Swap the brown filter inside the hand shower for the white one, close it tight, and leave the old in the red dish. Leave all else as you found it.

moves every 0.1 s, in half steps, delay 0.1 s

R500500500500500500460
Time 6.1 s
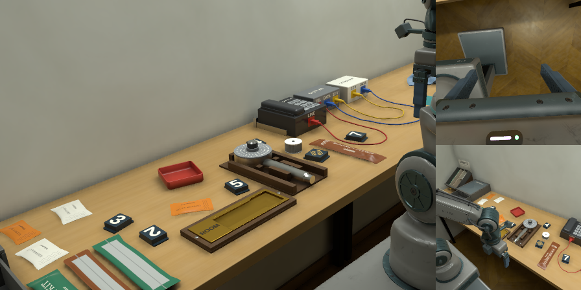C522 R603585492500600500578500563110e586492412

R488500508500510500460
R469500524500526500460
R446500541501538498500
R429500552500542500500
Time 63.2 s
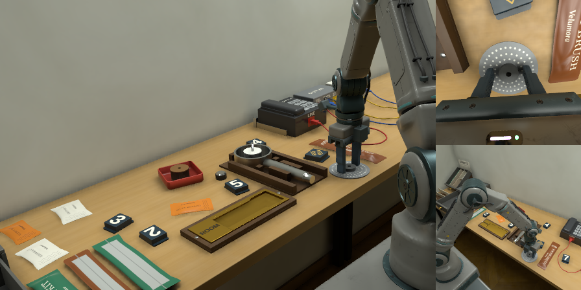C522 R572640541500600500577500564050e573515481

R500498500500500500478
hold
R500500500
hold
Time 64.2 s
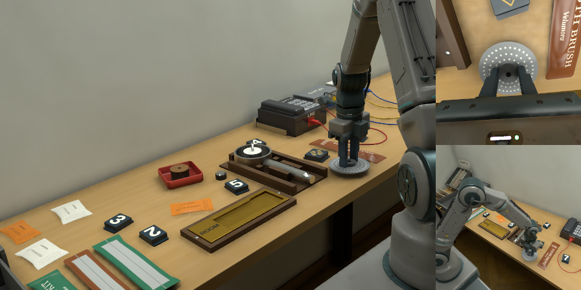C522 R572635541500600500577500563033e573512478

R432434521
R413452525
R400470530
R398484533500502500500
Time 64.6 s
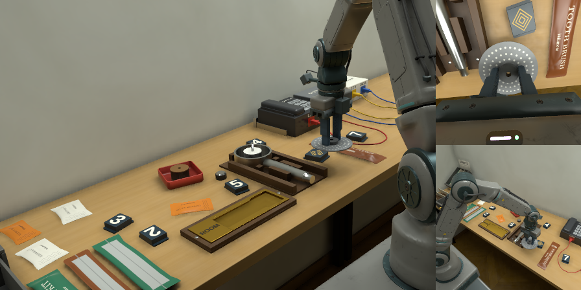C522 R559621545500600500577500564033e567509473

R398494533
R396498532
R396500532
R396500532
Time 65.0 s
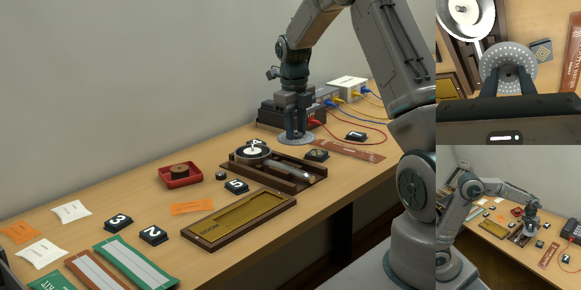C522 R537619552500600500578500563033e558515478

R400502530
R410506528
R435514521
R464520511
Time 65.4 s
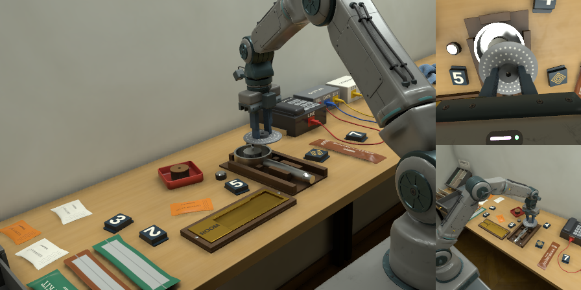C522 R516620558500600500578500563033e547524484

R488514505
hold
R500500500
hold
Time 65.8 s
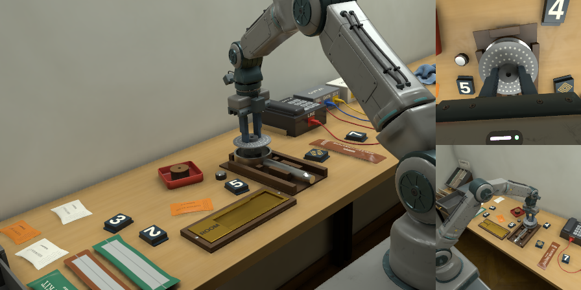C522 R511623560500600500578500563033e544527486

R500500500
R502502501
R502504501
R502508501
R500510500
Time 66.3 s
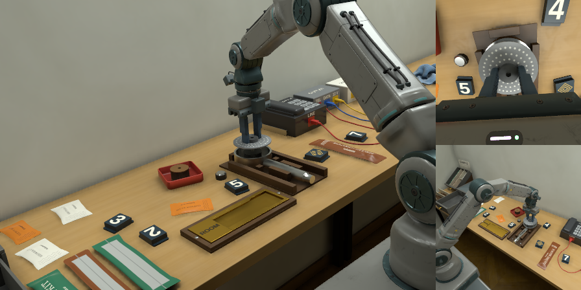C522 R511623560500600500578500563033e544528486

R500510500
R500510500
R500510500
R500510500
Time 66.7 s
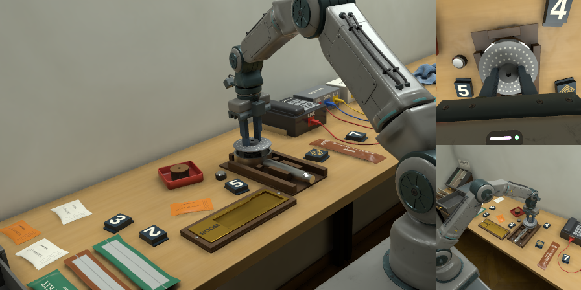C522 R511626560500600500578500563033e544529487

R500510500
R500510500
R500510500
R500512500
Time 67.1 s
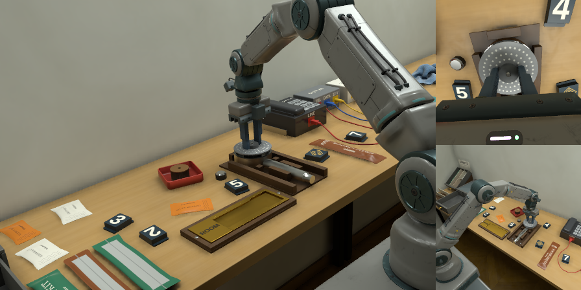C522 R511628560500600500578500563033e544529487

R500512500
R500510500
hold
R501502498
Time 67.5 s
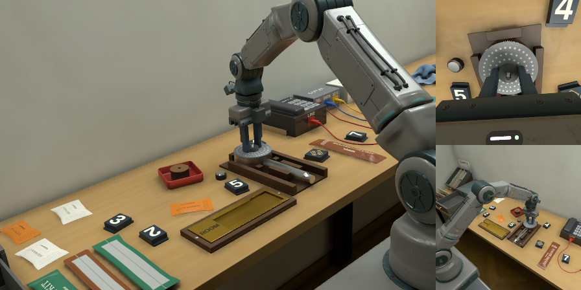C522 R511630560500600500578500563033e544530488

hold
hold
R500502500500500500515
hold
hold
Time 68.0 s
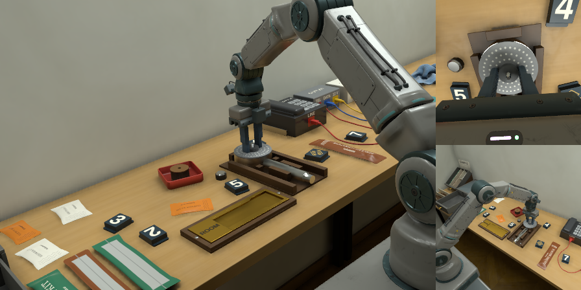C522 R511630560500600500578500563048e544530488

hold
R500498500500498500500
R500478500500490500500
R498456499501480498500
R485450487501464498497
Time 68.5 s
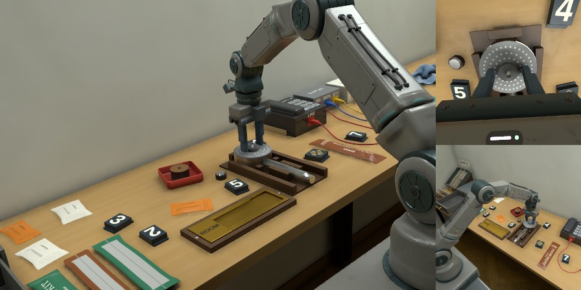C522 R511626560500600500573500568048e545528487

R465462473500450500500
R438482455498442499500
R422500444498440499500
R417522440500440500500
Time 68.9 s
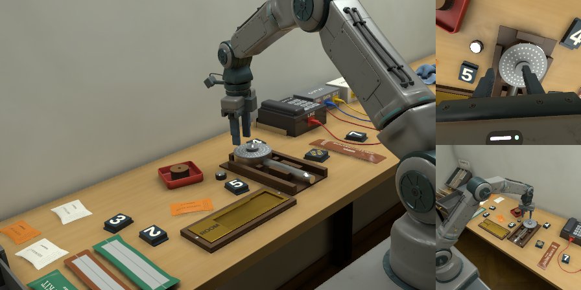C522 R499621552500600500540500592045e542525483

R428540449500442500500
R455550467500450500500
R475550484500462500500
R492532493500480500500
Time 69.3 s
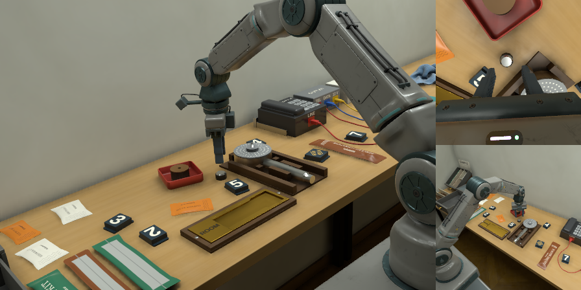C522 R489629544500600500507500600045e539527483

hold
hold
R502498501500500500500
hold
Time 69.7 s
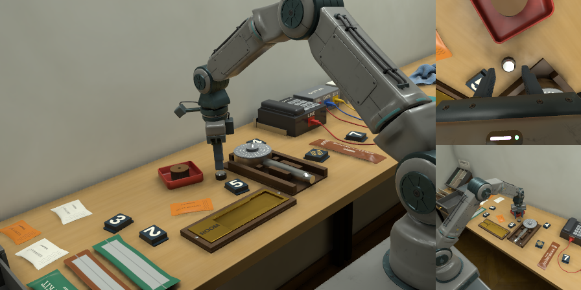C522 R488632544500600500501500600045e538529484

R500504500
R500524500
R499544502
R499544502
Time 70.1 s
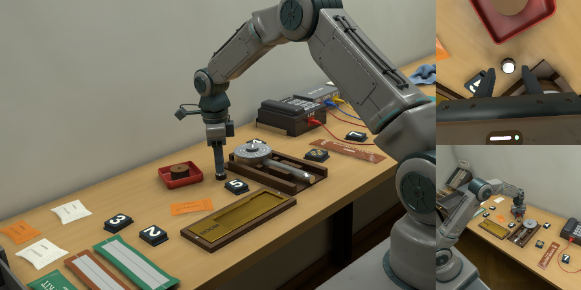C522 R488635544500600500501500600045e538530484

R500532500
R501516498
R500506500
hold
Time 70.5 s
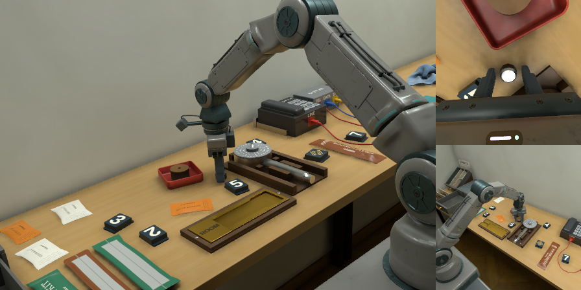C522 R488641544501600500502500600045e536533486

R500498500500500500477
hold
hold
R500500500
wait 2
R500474500500488500500
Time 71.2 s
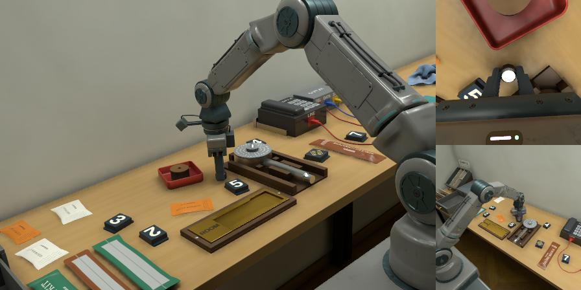C522 R488641544501600500502500600027e536533486

R504444501499472502500
R516418509500452500500
R530412520500434500500
R551426536498422499500
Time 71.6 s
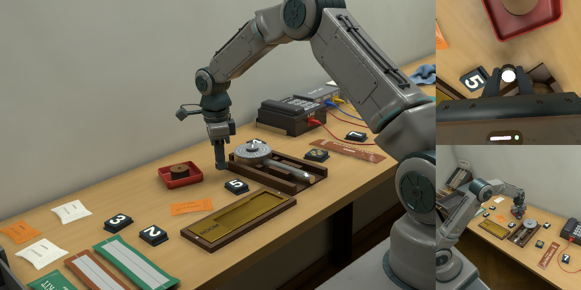C522 R490631544500600500482500598027e540529485

R571450550498418499500
R581478559498418499500
R578498556500420497500
R557516541501432498500
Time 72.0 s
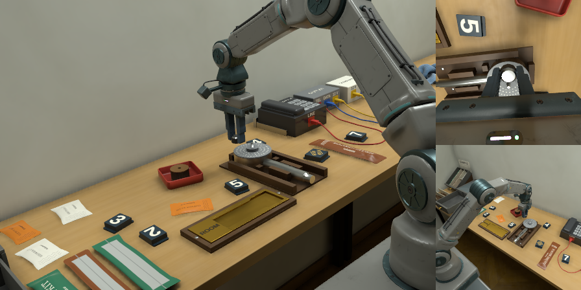C522 R505619556500600500425500567027e555528490

R532524524500448500500
R512516510500472500500
hold
hold
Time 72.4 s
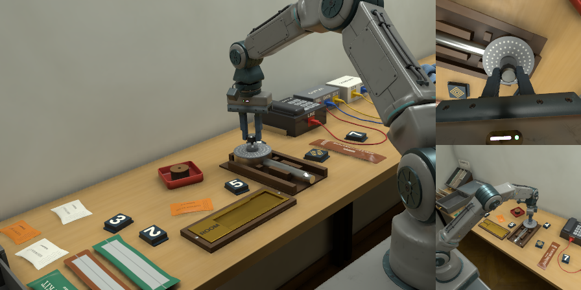C522 R511623560500600500409500541027e559530493

hold
hold
R500500497
R498500496500498500500
R498502496
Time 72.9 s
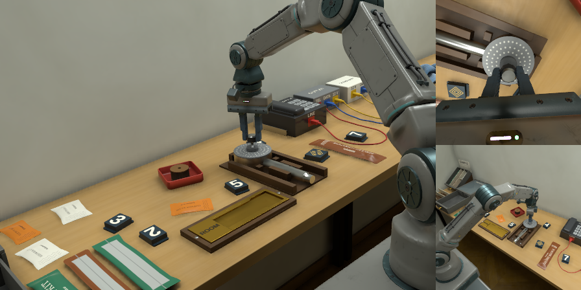C522 R511623560500600500409500541027e559530493

R498508499
R500510500
R500512500
R500510500
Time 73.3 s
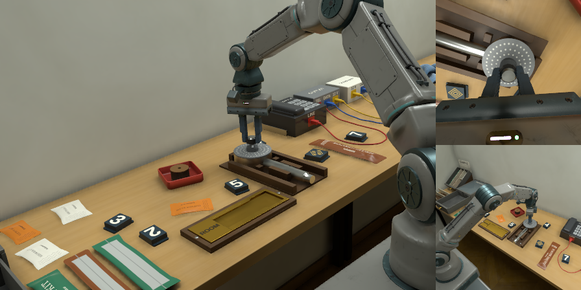C522 R511624560500600500408500540027e559530493

R500510500
R500508500
hold
hold
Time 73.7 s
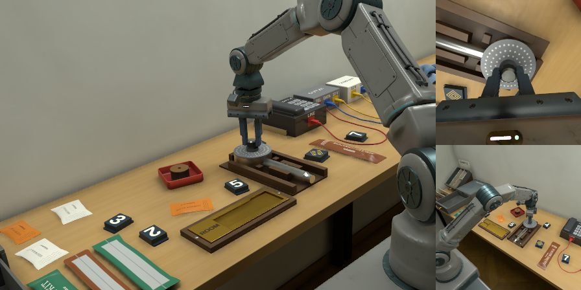C522 R511626560499600500408499540027e559531494

R500502500500546500500
R500502500500590500500
R501502498500608500500
R501502498500610500500
